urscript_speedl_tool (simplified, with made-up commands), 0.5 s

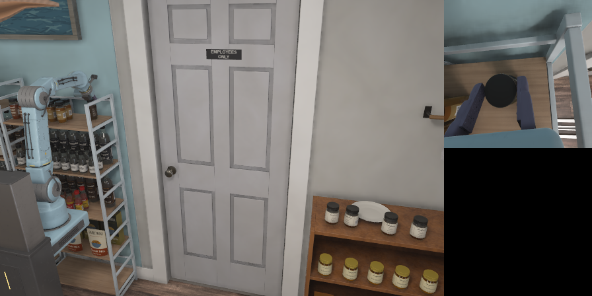R -715 486 1919, 11 70 71, 99 -1 -15, 46. Base. Camera 968, -1 38 92, 100 1 0

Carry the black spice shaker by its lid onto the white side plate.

speedl(in_tool([0.029, -0.001, -0.039, 0.00, 0.00, 0.00]), a=5)
rq_move(125)
set_base([0.000, 0.000, 0.000])
